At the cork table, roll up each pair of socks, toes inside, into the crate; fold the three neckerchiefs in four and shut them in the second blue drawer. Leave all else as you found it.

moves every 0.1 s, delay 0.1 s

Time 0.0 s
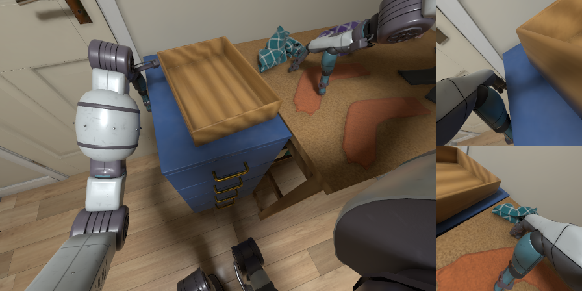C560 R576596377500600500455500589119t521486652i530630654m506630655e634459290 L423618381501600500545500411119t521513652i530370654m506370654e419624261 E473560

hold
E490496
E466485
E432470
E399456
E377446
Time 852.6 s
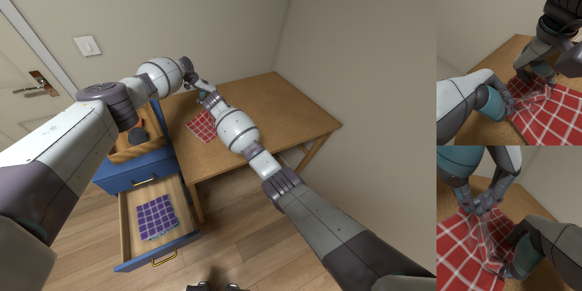C552 R507667425501600499563500578057t522519653i530596655m506596654e550624306 L486650447500600500403500474000t521447651i530431654m506434653e425571341 E503552

R500500501
hold
hold
hold
R504500495
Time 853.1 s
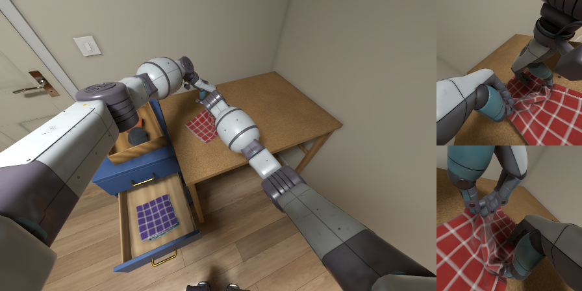C552 R506667427500600500560500580056t522519653i530596655m506596654e550623306 L486650447500600500403500474000t521447651i530431654m506434653e425571341 E503552

R508499491
R511499489
R509498489i500501500m500501500
R506499490
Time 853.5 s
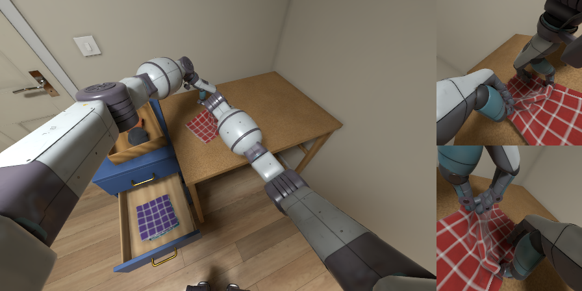C552 R508666424500600500560500580056t522519653i530596655m506596654e553626304 L486650447500600500403500474000t521447651i530431654m506434653e425571341 E503552

R504498492t500499500i500502500m500502500e510503496
R503498492t500497500i500503500m500503500
R502498492t500498500i500501500m500501500
R500498491t500495500i500504500m500504500 L500500500
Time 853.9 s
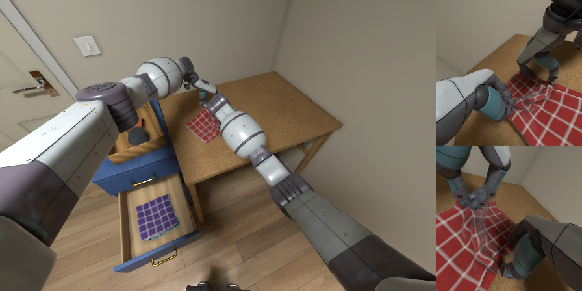C552 R511666420500600500560500580059t522519653i530598655m506598654e557627301 L486650447500600500403500474000t521447651i530431654m506434653e425571341 E503552

R498497492t500499500i500501500m500501500
R496496492t500496500i500505500m500504500
R495497493t500494500i500506500m500506500
R496498496i500506500
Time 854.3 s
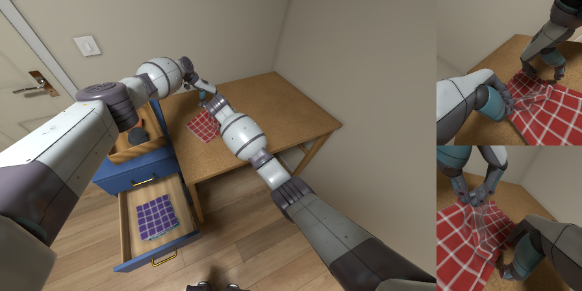C552 R510664417499600500560500580065t521515653i530601655m506601654e557629300 L486650447500600500403500474000t521447651i530431654m506434653e425571341 E503552

hold
hold
hold
R500497496499499500500t500502500i500498500m500498500
